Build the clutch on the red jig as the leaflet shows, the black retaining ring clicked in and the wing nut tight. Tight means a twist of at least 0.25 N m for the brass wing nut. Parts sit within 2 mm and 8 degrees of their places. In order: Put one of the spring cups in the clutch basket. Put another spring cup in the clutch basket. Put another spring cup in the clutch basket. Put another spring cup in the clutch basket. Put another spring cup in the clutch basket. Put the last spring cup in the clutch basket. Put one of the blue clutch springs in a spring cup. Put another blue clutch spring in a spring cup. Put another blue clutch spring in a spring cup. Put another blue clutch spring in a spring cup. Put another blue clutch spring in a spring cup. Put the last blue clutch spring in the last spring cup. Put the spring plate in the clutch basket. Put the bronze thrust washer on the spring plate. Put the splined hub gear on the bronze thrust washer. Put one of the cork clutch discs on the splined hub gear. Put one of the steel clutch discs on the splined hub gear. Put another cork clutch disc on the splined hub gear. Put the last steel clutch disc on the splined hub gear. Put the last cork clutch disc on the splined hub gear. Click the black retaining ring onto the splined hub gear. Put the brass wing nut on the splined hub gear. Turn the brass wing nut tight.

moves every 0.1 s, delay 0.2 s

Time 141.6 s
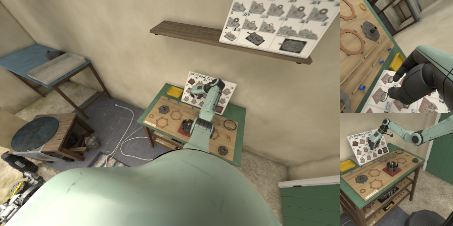C553 R558677418515594531410500544006t519538649i521575650m508553589r487549579e542631322

R499533502e495540482
R499533502498500501500e495540482
R500532503e495539483
R500532503e496539484
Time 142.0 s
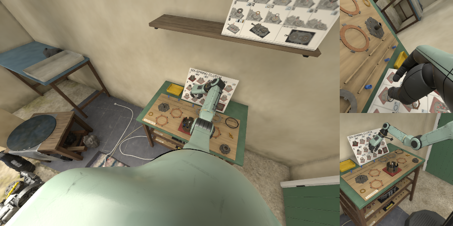C553 R558676418515594531410500544006t519538649i521575650m508553589r487549579e542631322

R500532503e496539484
R500531503e496539483
R500530503e496539483
R500528503e496539484
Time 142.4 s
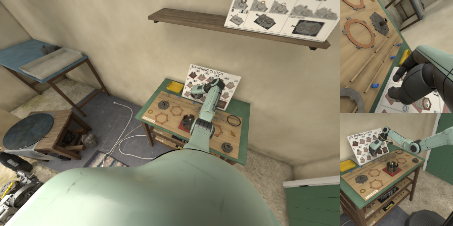C553 R558677418515594531410500544006t519538649i521575650m508553589r487549579e542631321

R500524503e496539484
R500519503499500501500e496532484
Re496523484
R501507504
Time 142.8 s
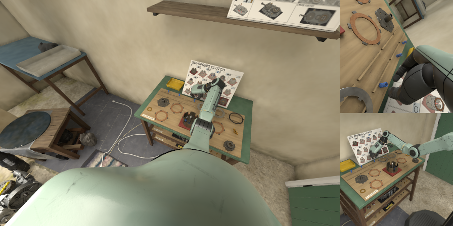C553 R558675418515594530410500544006t519538649i521575650m508553589r487549579e542631321

hold
hold
hold
R500514505t500498500i499501500
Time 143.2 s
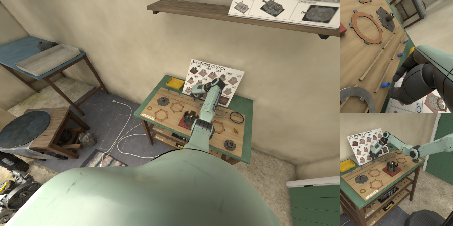C553 R558675418515594531410500544006t519538649i521575650m508553589r487549579e542631321

R499519506
R498521505498500501500i500501500
R499522503
R500521503
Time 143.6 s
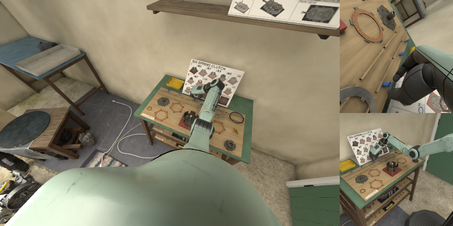C553 R558677418515594531410500544008t519537649i521575650m508553589r487549579e542631321

R500519502
hold
hold
hold
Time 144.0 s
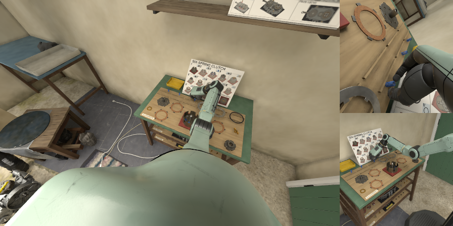C553 R557681419515594531410500544009t519536649i521575650m508553589r487549579e542631321

hold
hold
R499511502
R498510502
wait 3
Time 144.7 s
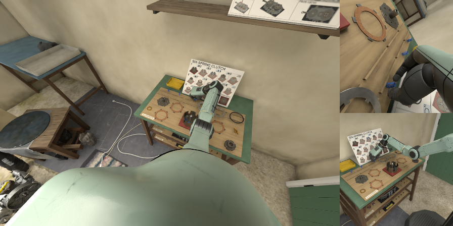C553 R557681418515594531410500544009t519536649i521575650m508553589r487549579e541632321

Rt500504500i500498500
R500511503t500505500i500496500
Rt500505500
Rt500505500i500496500
Ri500496500
Rt500501500i500499500
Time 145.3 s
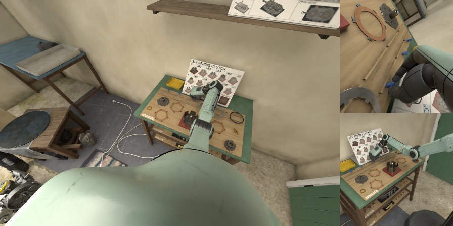C553 R557681418515594531410500544002t519541649i521572650m508553589r487549579e541632321

Rt501504498i501496498m500500498r500500498
Rt501506498i501495498m500500496r500500496
Rt501507498i501494498
Rm500500496r500500497
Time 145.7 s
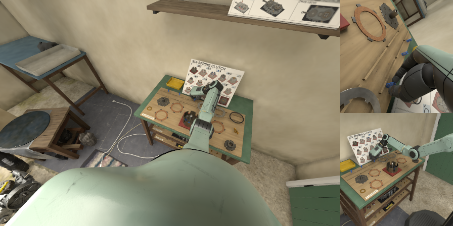C553 R557681418515594531410500544000t519542649i521571650m508553589r487549579e541632321

Rm500500496r500500497
Rm500500496r500500497
R500508502m500500496r500501497
R500503501
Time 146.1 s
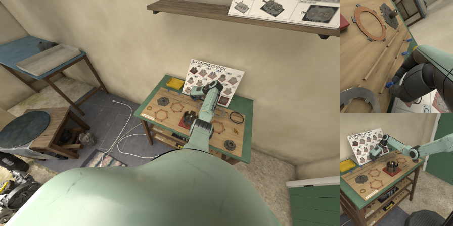C553 R557681418515594531410500544000t519543648i522570650m508553583r487549574e541632321

R499497498499500501500m500500497r500501498
R499490496
R497486491500500500500r500501498
R496484485
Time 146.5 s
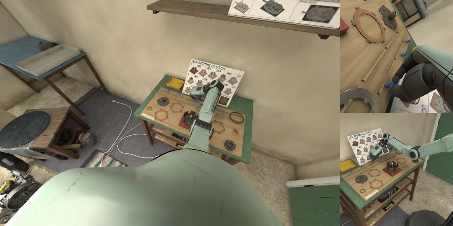C553 R557679418515594531410500544000t519543648i522570650m508553580r487550571e541633320

R494485479500501500500
R493485474
R491485469499502500500
R490484464
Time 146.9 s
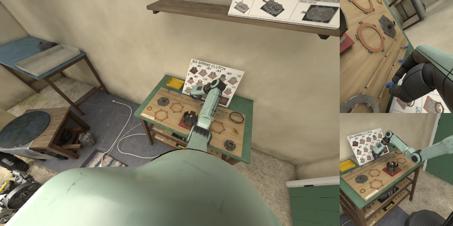C553 R554670409515594532410500544000t519543648i522570650m508553578r487551569e539640313

R489484461499502501500
R489486459499502501500
R489491460
R490496464499501500500
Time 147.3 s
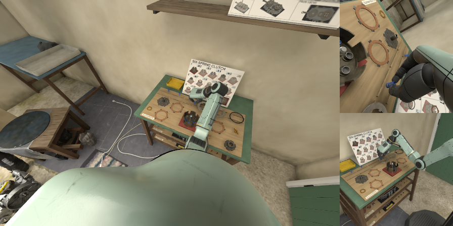C553 R550662392516594531412500547000t519543648i522570650m508553578r487551569e535649302

R492501471
R493504478498501501500
R496505487
hold
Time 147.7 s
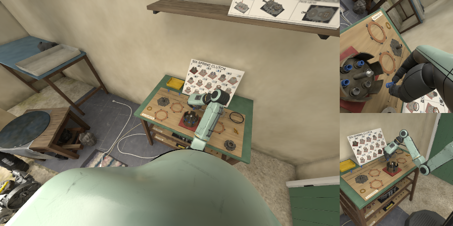C553 R545659375517593531413500549000t519543648i522570650m508553578r487551569e530656291

hold
R500502503
hold
hold
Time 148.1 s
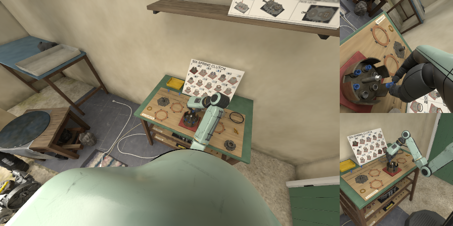C553 R544660371517594530413500549000t519543648i522570650m508553578r487551569e529658289

hold
hold
R501502504
hold
hold
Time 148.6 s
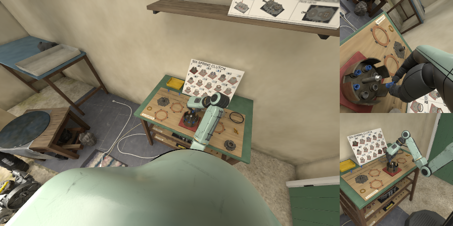C553 R544660371517594529413500549000t519543648i522570650m508553578r487551569e529658289

hold
R500507502
R499513502t502506499
R499517502
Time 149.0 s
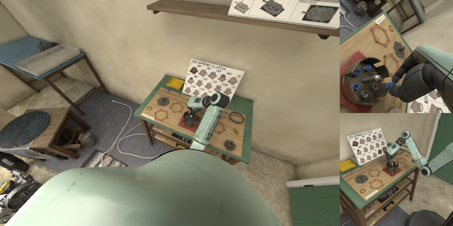C553 R544660371517594529413500549000t519543648i522570650m508553578r487551569e529657289

R500519502
R501519503
R501519503
R500516503
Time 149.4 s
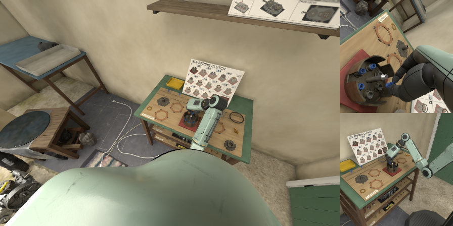C553 R544666371517594529413500549000t520543649i522570650m508553578r487551569e528659286

R500513502
R500510502
R500508502
R500506502
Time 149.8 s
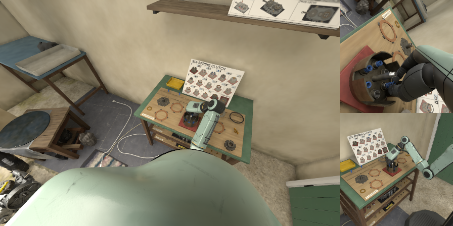C553 R544673371517594529413500549000t520543649i522570650m508553578r487551569e526660284

hold
hold
hold
hold
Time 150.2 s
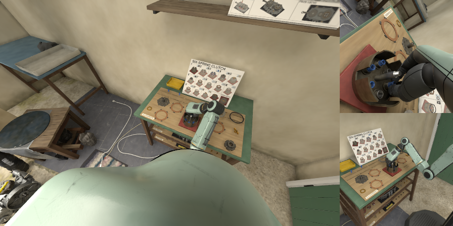C553 R544675371517594529413500549000t520543649i522570650m508553578r487551569e526661283

Rt500503499i500498500
Rt499500500i500499500
Rt500499500i500500499
Ri500500499
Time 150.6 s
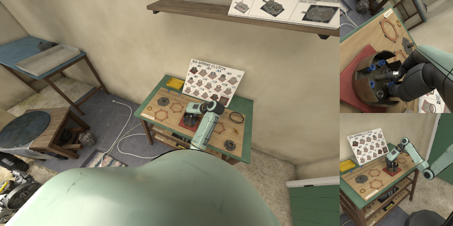C553 R544675371517594529413500549000t520543649i521571650m508553578r487551569e526661283

Rt501499500i500501500
Ri500502501
Rt500497500i499503500
Rm500500502r500499502
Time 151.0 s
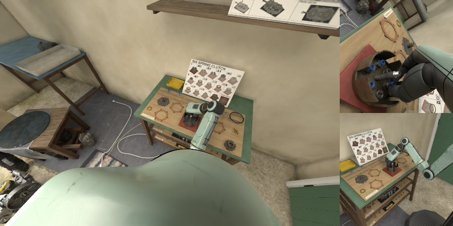C553 R544675371517594529413500549002t520541649i522571649m508553578r487551569e526661283

Rt500497500m500499506r500498505
Rt500498500i500501501m500500505r500499507
Rm500501505r500499507
Rm500501504
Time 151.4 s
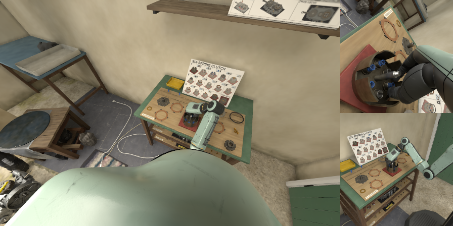C553 R544675371517594529413500549006t520538649i521574650m508552582r487549573e526661283

R501499503r500499503
R500494503m500500503
R500488503
R499483504500501500500m500500502
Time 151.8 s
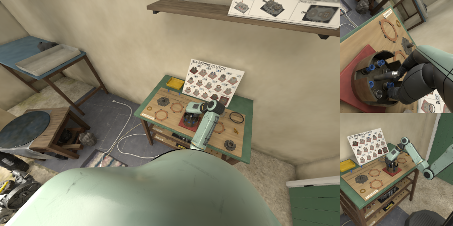C553 R544674371517594530413500549007t520537649i521575650m508553587r487548579e526660283

R496481509m500499502
R491482517500502500500
R486488527500504500500
R482496536500506500500
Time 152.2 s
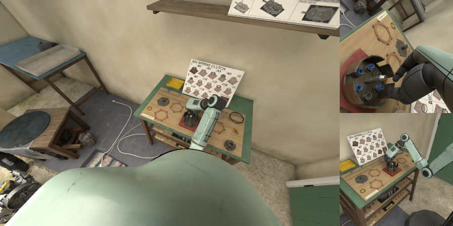C553 R542665373518594530414500550007t520537649i521575650m508552589r487548579e527659287

R478503542500508500500
R475505546500509500500
R474506548501509501500
R474507549501509500500
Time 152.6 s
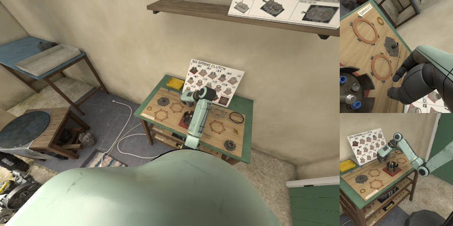C553 R534663389521594527419501559007t520537649i521575650m508552590r487548579e525656295

R473507550501510500500
R473506551502510500500
R473507551502510500500
R473509550501509500500
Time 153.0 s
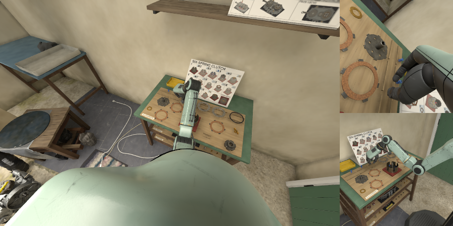C553 R522665409524594523429501570007t520537649i521575650m508552590r487548579e520650306

R473511551501509500500
R473513552502509500500
R474516549502508500500
R477525544500507500500
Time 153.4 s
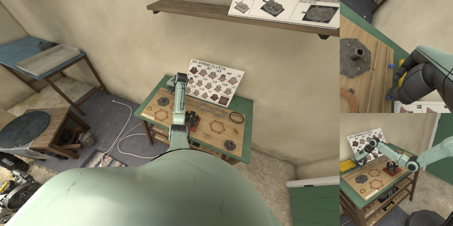C553 R511668430527594519440501580007t520537649i521575650m508552590r487548579e513641320

R481534533497505500500
R486538522496504500500
R491539512495502499500
R496535503
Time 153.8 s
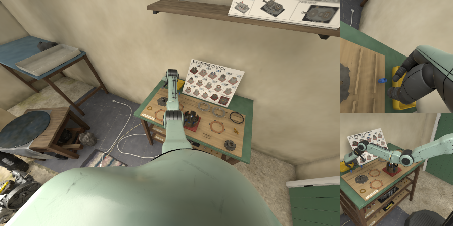C553 R502672446529594518448500585007t520537649i521575650m508552590r487548579e507627332

hold
R500532496494500500500
hold
hold
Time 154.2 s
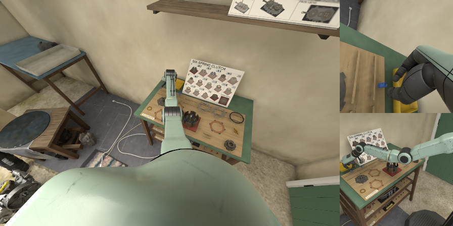C553 R500674449530594518449500586007t520537649i521575650m508552590r487548579e506623335

hold
hold
R499527498
hold
hold
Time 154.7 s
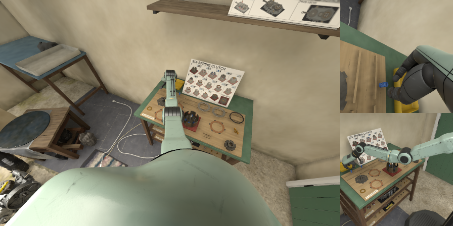C553 R500675449530594518449500586007t520537649i521575650m508552590r487548579e506623335

hold
R498532498t499499500i499501500
R497538498494500500500
R497541497i500501500
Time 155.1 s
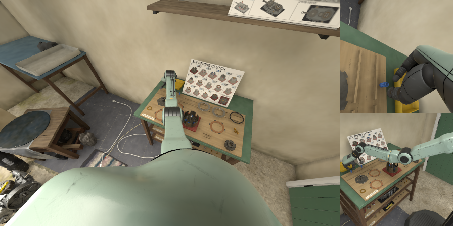C553 R500675448530594518449500586007t520537649i521575650m508552590r487548579e506623335

R498541496
R499542495493500500500
R500539495
R500537495
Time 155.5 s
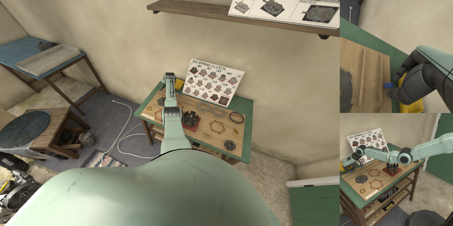C553 R499680449530594518450500586008t519536649i521575650m508552590r487548579e505623335

hold
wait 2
Rt500505500i500496500
Rt500507500i500494500
Ri500494500
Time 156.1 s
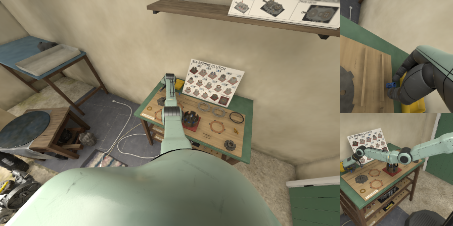C553 R499681449530594518450499586008t519536649i521575650m508552590r487548579e505622336

Rt501504499i501496499m500500499
Rt501507498i501493498m500500497r500501497
Rm500499496r500500496
Rt501507498i501493498m500500496
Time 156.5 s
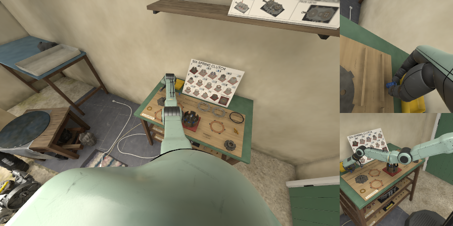C553 R499681449530594518450499586000t519542649i521570651m508552590r487548579e505622336

Rm500500496r500500497
Rm500500496r500500497
R500532495m500500496r500500497
R500528495m500500496r500501497
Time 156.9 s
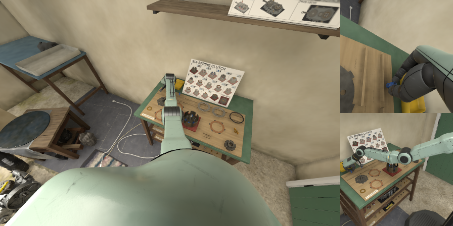C553 R499681449530594518450499586000t519543649i521569650m508552585r487548575e505622335

R501522495494500500500
R503514493495501500500m500501497r500501498
R505506491496501500500
R508499489497502500500r500501498
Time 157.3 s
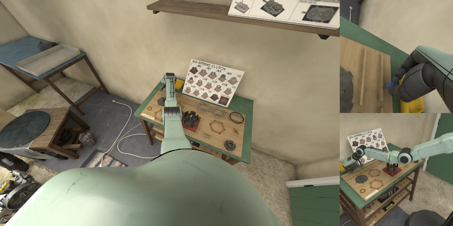C553 R499680448530594518450500586000t519543649i522569650m508552580r487549571e505623335

R511494486499503500500
R514489480500504499500
R517488474500505499500
R520488470500506500500
